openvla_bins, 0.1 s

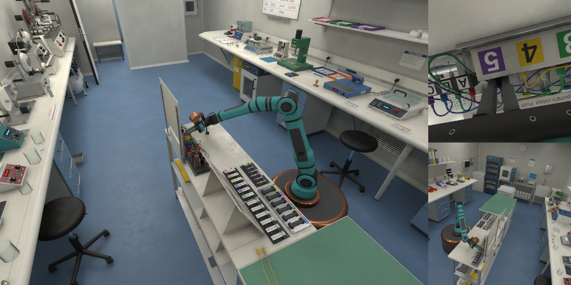R -197 -78 1665, -87 47 -15, 41 53 -74, 11. Camera 981, -1 -81 -59

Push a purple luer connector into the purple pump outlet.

128 128 127 128 128 128 59
